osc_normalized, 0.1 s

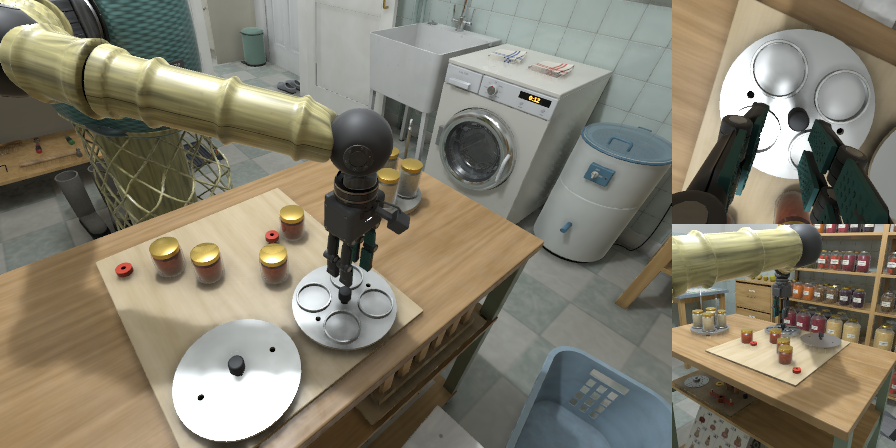R 961 -251 110, 0 1 -100, -16 -99 -1, 38. Base. Camera 1171 -624 565, -41 64 -65, 82 57 3

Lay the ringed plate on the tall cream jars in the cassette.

[0.006, -0.018, -0.008, 0.002, -0.003, -0.004, 0.32, 0.000, 0.000, 0.000]
